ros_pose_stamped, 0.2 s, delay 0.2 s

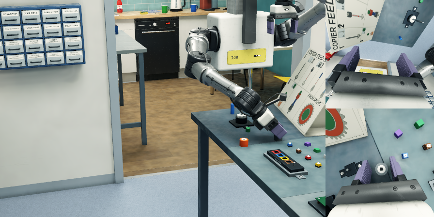R 729 -152 36, 18 68 -71, 97 -26 0, 48. L 448 -9 366, 0 0 -100, 0 -100 0, 94. Camera 2147 -939 620, -93 22 -30, 24 97 -3
right_pose: {position: {x: 0.7285, y: -0.1519, z: 0.0361}, orientation: {x: -0.732, y: -0.564, z: -0.305, w: 0.233}}
right_gripper: {position: 0.0483}
left_pose: {position: {x: 0.4483, y: -0.0090, z: 0.3665}, orientation: {x: -1.000, y: 0.000, z: 0.000, w: 0.000}}
left_gripper: {position: 0.0940}

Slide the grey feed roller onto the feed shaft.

right_pose: {position: {x: 0.7293, y: -0.1523, z: 0.0327}, orientation: {x: -0.732, y: -0.564, z: -0.305, w: 0.232}}
left_pose: {position: {x: 0.4485, y: -0.0092, z: 0.3666}, orientation: {x: -1.000, y: 0.000, z: 0.000, w: 0.000}}
